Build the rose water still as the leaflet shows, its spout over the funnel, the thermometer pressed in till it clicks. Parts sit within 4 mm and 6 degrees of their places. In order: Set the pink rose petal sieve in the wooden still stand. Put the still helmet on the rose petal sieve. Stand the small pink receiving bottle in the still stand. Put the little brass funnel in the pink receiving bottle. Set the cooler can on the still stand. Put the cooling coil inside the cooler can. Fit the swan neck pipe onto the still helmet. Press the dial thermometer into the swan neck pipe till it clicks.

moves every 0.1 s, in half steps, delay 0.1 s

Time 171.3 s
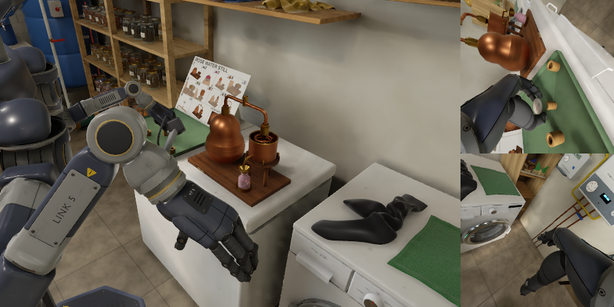C532 R496600335504600503596497471096t515488623i521606624m504606625r487607622l472604602e424604307 L437665557527589537419500559030t515477624i524433625m506432625r490460562l479461556e338638522

Li497519494r500500497l501499498
L498496499
L498484499r500499497l500500498
L498466499
L502446496l500500498e501472528
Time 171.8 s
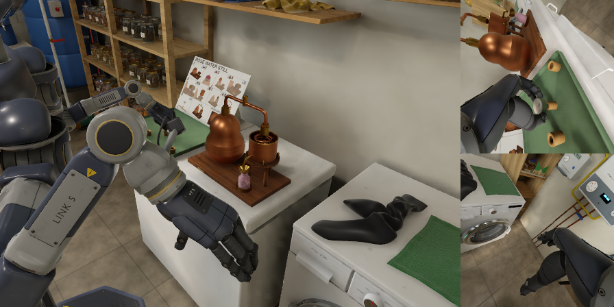C532 R496600335504600503596497471096t515488623i521606624m504606625r487607622l472604602e424604307 L437663557527589537419500559030t515477624i525433625m507432625r490459558l479459553e338637523

L508428493
L519414485r499499499l500499499
L531408476
L541408470e537446545
L545410468500498500500r500498499
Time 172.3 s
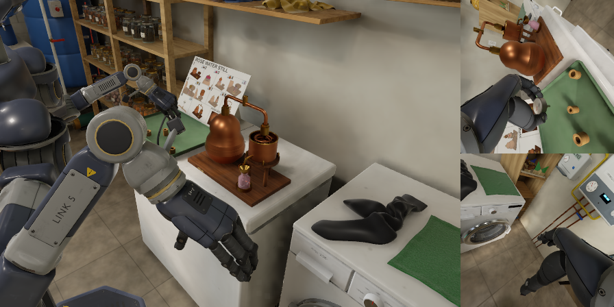C532 R496600335504600503596497471096t515488623i521606624m504606625r487607622l472604602e424604307 L443642553527589537419500559030t515477624i525433625m507432625r490458556l478459551e344625534

L547412464
L550414463
L552416462e561436531
L555418462500498500500e564432526
L555420462e567434519
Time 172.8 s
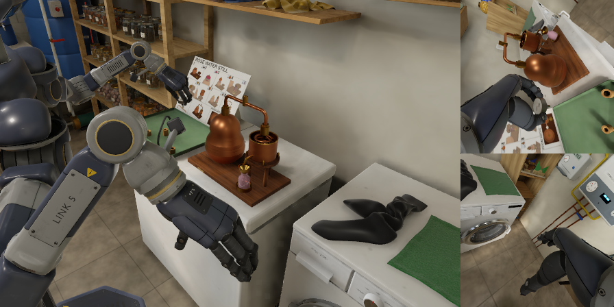C532 R496600335504600503596497471096t515488623i521606624m504606625r487607622l472604602e424604307 L457618543526589537418500558030t515477624i525433625m507432625r490457556l478458551e360608543

L557422458t505464487e569440511
L558426456e572440503
L562428454501498498500e575434496
L564434453
L568440451
